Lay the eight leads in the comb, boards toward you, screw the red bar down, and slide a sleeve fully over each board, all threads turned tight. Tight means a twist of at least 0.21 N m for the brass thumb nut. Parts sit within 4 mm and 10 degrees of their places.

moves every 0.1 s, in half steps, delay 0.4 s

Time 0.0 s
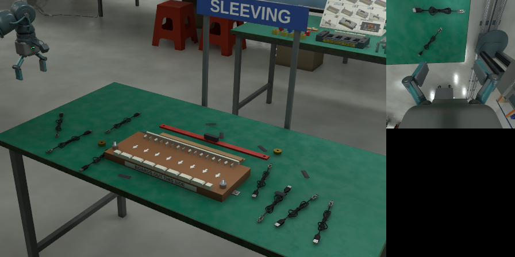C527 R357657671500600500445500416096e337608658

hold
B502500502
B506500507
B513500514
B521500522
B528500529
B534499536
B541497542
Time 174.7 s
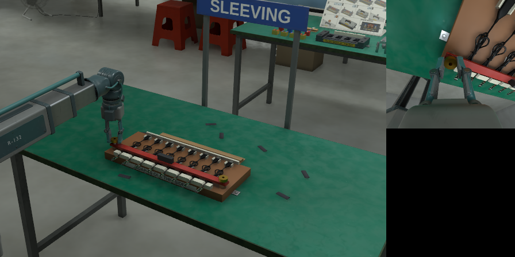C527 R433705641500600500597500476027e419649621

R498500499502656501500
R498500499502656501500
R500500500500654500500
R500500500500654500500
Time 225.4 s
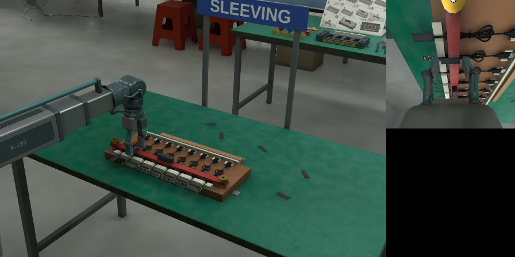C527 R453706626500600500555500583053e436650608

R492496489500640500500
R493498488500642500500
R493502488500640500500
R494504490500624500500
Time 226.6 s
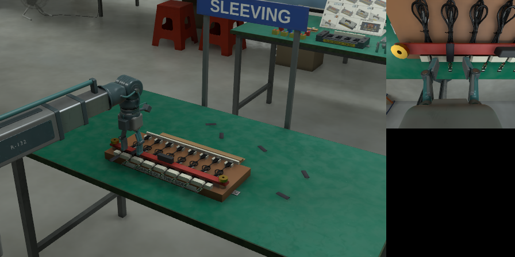C527 R450705622500600500585500448053e433650604

hold
hold
hold
R500500500500500500460
hold
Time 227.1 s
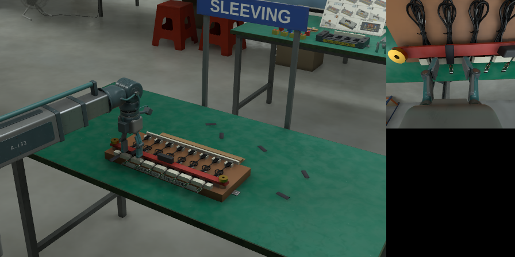C527 R450707622500600500584500445053e433651604

hold
hold
hold
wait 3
R499498497500500500496
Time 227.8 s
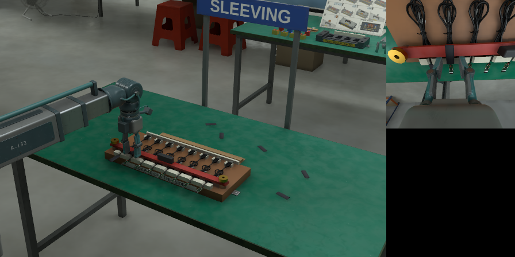C527 R450707622500600500584500445030e433651604

R495492491
R486492478
R472494457
R456498436
R442500414
R437508409
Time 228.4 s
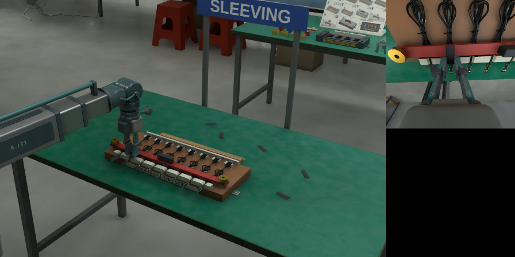C527 R450707622500600500584500445016e433651604

R443518416
R458528440
R476530466
R490526484
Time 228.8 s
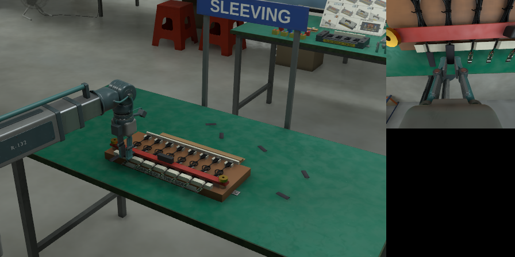C527 R445706614500600500584500445016e427651596

hold
hold
R500502500
hold
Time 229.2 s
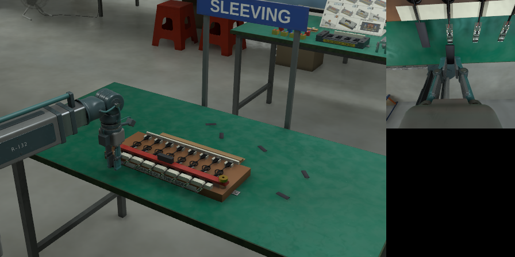C527 R437709602500600500584500445016e419654585

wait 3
R501500503
R505500504499500502500
R505500507
R507500508
R507500508
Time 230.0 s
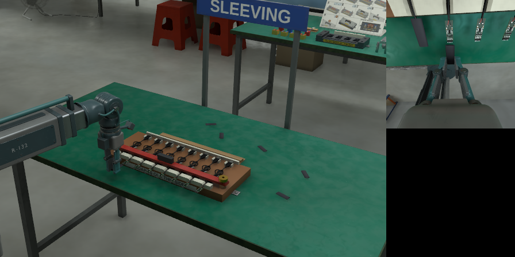C527 R437711602500600500584500445016e419655585

R506500510
hold
hold
hold
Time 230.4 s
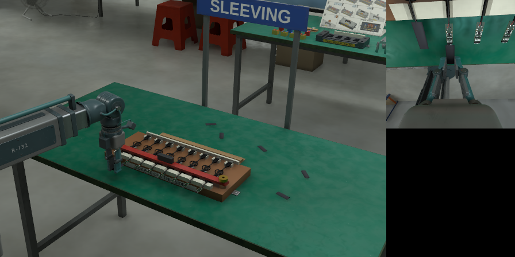C527 R438711603500600499584500445016e420655586

hold
R505500507
R509500513498500499500
R514500520
R516500526
R518500527
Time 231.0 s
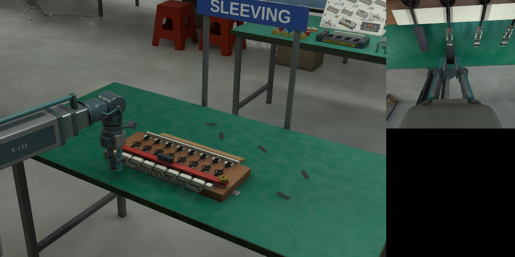C527 R438711604499600499584500445016e421655587

R518500527499500502500
R514500520
R510500516
hold
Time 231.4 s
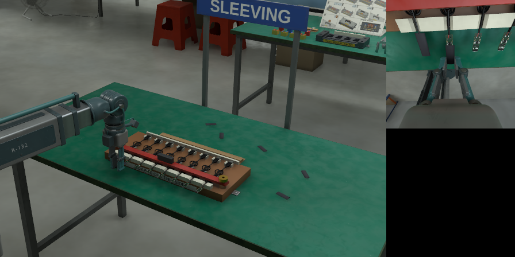C527 R440711607500600499584499445016e422655590

hold
R501500503
hold
hold
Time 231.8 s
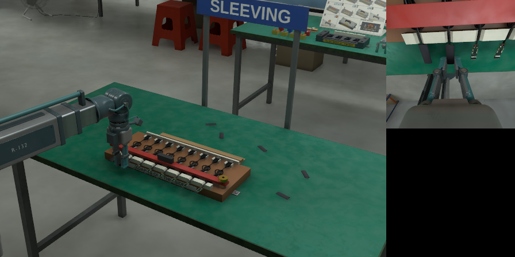C527 R443711610499600498584500445016e425655593

R500500500500500500531
hold
hold
hold
hold
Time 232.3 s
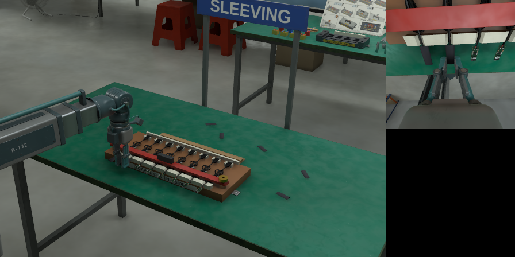C527 R443711611499600498584500445016e426655594

hold
hold
hold
R500492500
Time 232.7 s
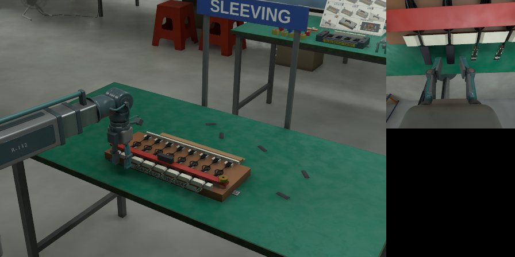C527 R443711611499600498584500445045e426655594

R500480500
R505470507
R514468516501496498500
R533472541501492498500
R556478567503486499500
R578484596503480499500
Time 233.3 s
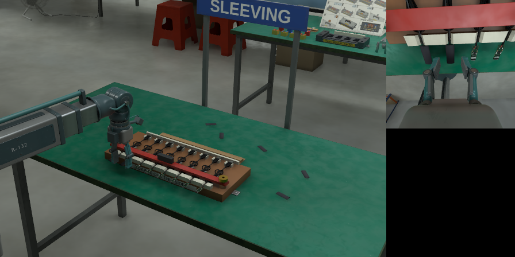C527 R443710611499600498584500445047e426654594

R595490615505476498500
R605494627505474498500
R609496633505474498500
R610498634505472498500
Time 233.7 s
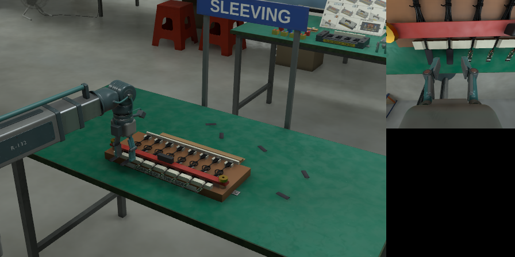C527 R447706616500600499585499448047e429651599

R609500636506472496500
R610500634506472496500
R610500634506474496500
R610500634505474498500
